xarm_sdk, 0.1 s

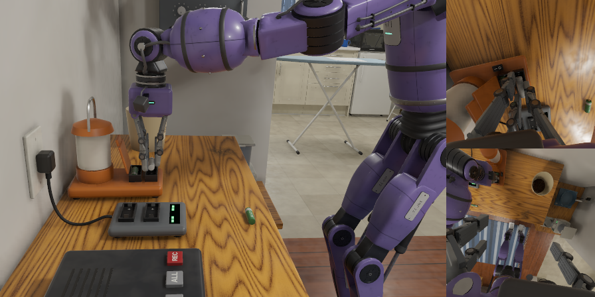R 576 8 477, 0 0 -100, 0 -100 0, 128. L 703 223 78, 1 0 -100, -100 -4 -1, 12. Camera 644 1056 386, -12 -94 -32, -99 11 5
right.set_servo_cartesian([575.9, 7.5, 477.1, -179.9, 0.1, 0.0])
right.set_gripper_position(849)
left.set_servo_cartesian([702.8, 222.6, 78.0, -179.7, -0.2, -87.9])
left.set_gripper_position(83)

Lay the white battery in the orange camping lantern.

right.set_servo_cartesian([575.9, 7.6, 477.3, -179.9, 0.1, 0.0])
right.set_gripper_position(850)
left.set_servo_cartesian([703.0, 223.8, 71.4, -180.1, 0.1, -88.3])
left.set_gripper_position(0)
